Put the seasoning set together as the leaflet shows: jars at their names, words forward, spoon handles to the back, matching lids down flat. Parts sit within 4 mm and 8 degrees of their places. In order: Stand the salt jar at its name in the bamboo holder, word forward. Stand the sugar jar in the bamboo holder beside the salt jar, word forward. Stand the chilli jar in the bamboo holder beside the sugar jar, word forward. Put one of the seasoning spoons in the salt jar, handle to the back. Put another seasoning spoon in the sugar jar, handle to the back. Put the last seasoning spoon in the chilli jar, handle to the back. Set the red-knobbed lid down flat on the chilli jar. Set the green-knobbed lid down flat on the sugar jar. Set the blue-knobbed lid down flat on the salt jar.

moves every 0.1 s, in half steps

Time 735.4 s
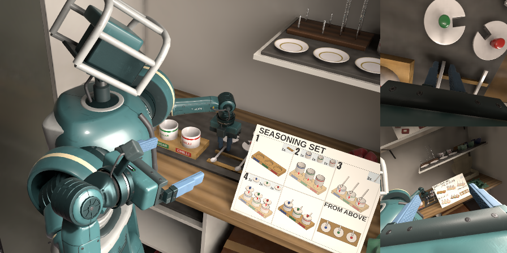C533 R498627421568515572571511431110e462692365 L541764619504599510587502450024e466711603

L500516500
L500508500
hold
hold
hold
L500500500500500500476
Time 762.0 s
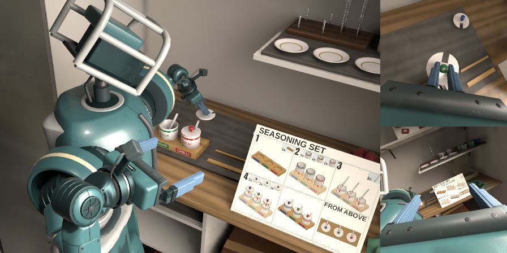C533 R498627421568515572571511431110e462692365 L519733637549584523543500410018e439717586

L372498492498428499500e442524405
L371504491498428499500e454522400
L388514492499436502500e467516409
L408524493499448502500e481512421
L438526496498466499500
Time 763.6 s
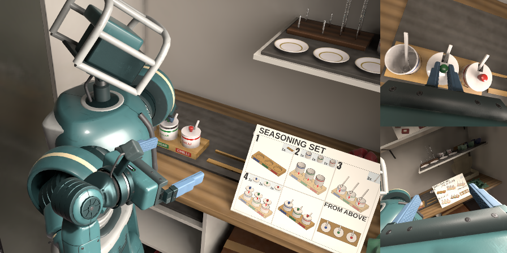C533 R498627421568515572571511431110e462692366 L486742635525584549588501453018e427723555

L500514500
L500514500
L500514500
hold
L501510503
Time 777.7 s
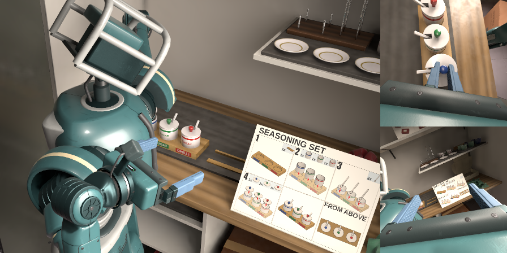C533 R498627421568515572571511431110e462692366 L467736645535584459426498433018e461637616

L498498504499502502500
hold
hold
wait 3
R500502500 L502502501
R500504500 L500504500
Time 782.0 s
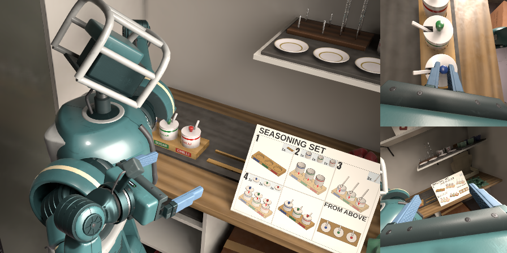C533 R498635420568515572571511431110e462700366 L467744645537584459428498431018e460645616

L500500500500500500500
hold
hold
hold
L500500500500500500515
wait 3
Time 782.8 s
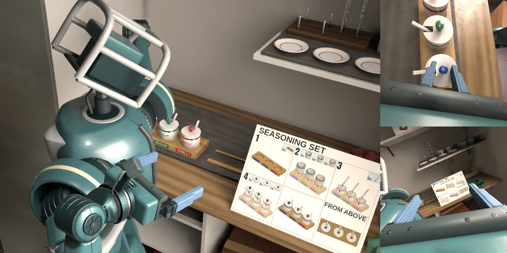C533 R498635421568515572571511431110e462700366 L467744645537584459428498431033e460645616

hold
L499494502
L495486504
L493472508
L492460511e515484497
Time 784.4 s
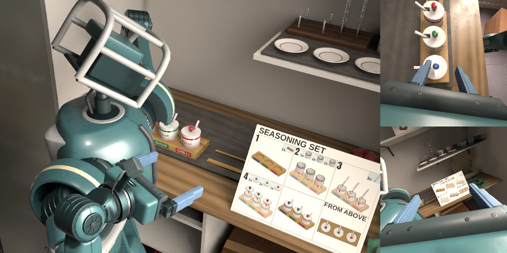C533 R498635421568515572571511431110e462700366 L461729642541582461432499427060e461636612

L471442445495484493540e500446470
L469438440493482492540e501448469
L471440445495482493537e486450463
L472446451495486493500e468452458
L480460462497490494500e467466464
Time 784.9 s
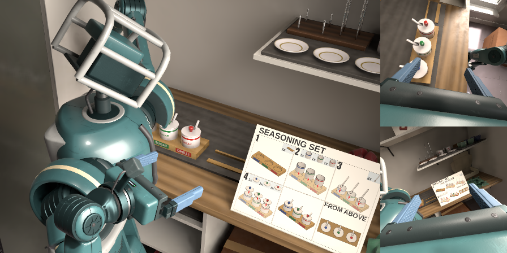C533 R498635420568515572571511431110e462700366 L454713628553578465444500417105e457621602

L487476477497494496500e477480476
L494490490498496499500
hold
hold
hold
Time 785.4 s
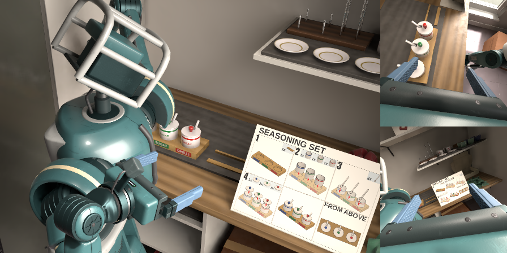C533 R498635421568515572571511431110e462700366 L453711625554577466447500415110e454618599

hold
hold
hold
hold
hold
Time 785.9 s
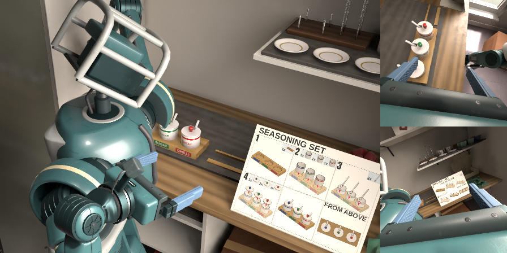C533 R498635421568515572571511431110e462700366 L453711625554577466446500416110e454618599

done
